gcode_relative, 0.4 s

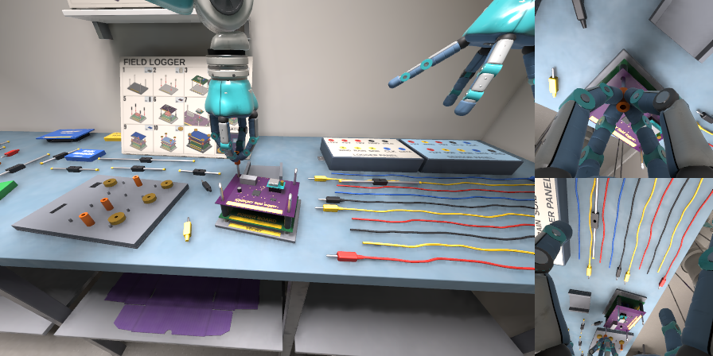R 469 -302 205, -1 13 -99, -81 58 9, 116, tips 0 -65 123, 95 0 110, 0 65 123, -96 0 108. L 473 59 113, 0 1 -100, 97 -25 0, 6, tips 0 10 123, 11 0 123, 0 -10 123, -9 0 123. Base. Head 0 34. Camera 165 0 267, 82 0 -57, 0 -100 0

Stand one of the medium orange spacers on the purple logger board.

T1 G91 G1 X0.0 Y0.0 Z0.0 A0.0 B0.0 C0.0 S115.9
T2 G91 G1 X0.2 Y0.3 Z-5.5 A0.0 B0.0 C0.0 S0.0
